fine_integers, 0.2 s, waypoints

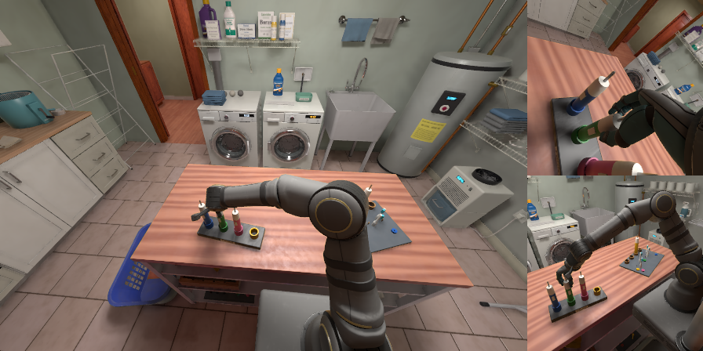R 407 376 155, -2 -1 -100, 90 44 -2, 30, tips 12 18 105, 20 60 105, 5 61 106. Base. Camera 22 167 724, 73 6 -68, 9 -100 0
40742,37556,15503,-16592,-26545,289,3001,1184,1821,10490,1998,6028,10527,507,6138,10569,0,0,0

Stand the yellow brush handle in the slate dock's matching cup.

40779,37539,15583,-16610,-26576,245,3225,1196,1753,10491,1997,6173,10527,503,6173,10566,-1,-4,0
